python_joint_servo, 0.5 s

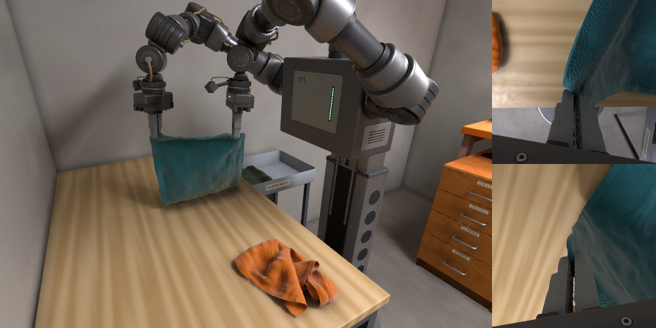R joints 123 13 -120 83 -70 30 33, 599 -159 1082, 8 0 -100, -82 -57 -7, 4. L joints 127 -5 -97 109 -69 27 14, 389 -42 1084, 8 1 -100, -23 -97 -3, 4. Torso joints 718. Base. Camera 744 666 1320, -44 -81 -39, -88 48 0
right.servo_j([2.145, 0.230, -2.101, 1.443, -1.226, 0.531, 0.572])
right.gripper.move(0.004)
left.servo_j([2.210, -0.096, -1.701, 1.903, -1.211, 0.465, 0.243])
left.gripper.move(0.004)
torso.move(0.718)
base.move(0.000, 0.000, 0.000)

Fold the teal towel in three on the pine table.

right.servo_j([2.251, 0.273, -2.093, 1.451, -1.263, 0.551, 0.643])
left.servo_j([2.355, -0.070, -1.742, 1.820, -1.219, 0.566, -0.147])
left.gripper.move(0.003)
